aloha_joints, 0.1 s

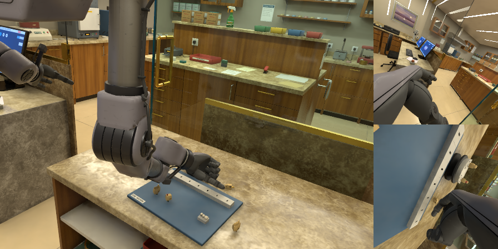R joints -11 0 65 -79 -49 17, 333 -407 66, -14 -92 -36, 93 0 -38, 17, tips 15 24 125, 22 69 126, 5 43 74, -11 40 66, -27 38 59. L joints -28 10 132 156 41 -75, 422 217 310, 80 -37 -47, -43 -90 -3, 96, tips 15 12 123, 26 -105 124, 5 -106 125, -16 -106 122, -40 -102 103. Torso joints 727. Base. Camera -429 -424 580, 90 18 -39, 23 -97 9
[-0.487, 0.172, 2.305, 2.728, 0.718, -1.312, 1.00, 0.015, 0.012, 0.123, 0.026, -0.105, 0.124, 0.005, -0.106, 0.125, -0.016, -0.106, 0.122, -0.040, -0.102, 0.103, -0.199, -0.004, 1.138, -1.373, -0.850, 0.301, 0.17, 0.015, 0.024, 0.125, 0.022, 0.069, 0.126, 0.005, 0.043, 0.074, -0.011, 0.040, 0.066, -0.027, 0.038, 0.059, 0.727, 0.000, 0.000, 0.000]

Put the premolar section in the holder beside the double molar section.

[-0.487, 0.173, 2.306, 2.728, 0.719, -1.311, 1.00, 0.015, 0.012, 0.123, 0.026, -0.105, 0.124, 0.005, -0.106, 0.125, -0.016, -0.106, 0.122, -0.040, -0.102, 0.103, -0.179, 0.015, 1.113, -1.405, -0.794, 0.485, 0.17, 0.015, 0.024, 0.125, 0.022, 0.069, 0.126, 0.005, 0.043, 0.074, -0.011, 0.040, 0.066, -0.027, 0.038, 0.059, 0.727, 0.000, 0.000, 0.000]
